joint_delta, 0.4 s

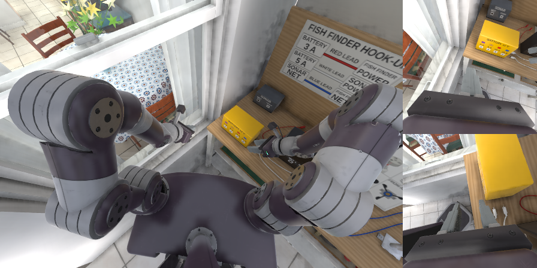R joints 31 3 50 118 79 37 25, 334 -202 157, 33 49 -81, 75 -65 -9, 42. L joints -7 -19 44 139 -33 -29 -168, 344 92 237, 59 -35 -73, -51 -86 -1, 0. Torso joints 748. Base. Camera 6 8 807, 49 6 -87, 12 -99 0

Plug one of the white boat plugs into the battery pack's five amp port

R538572611357609458386500 B500500500
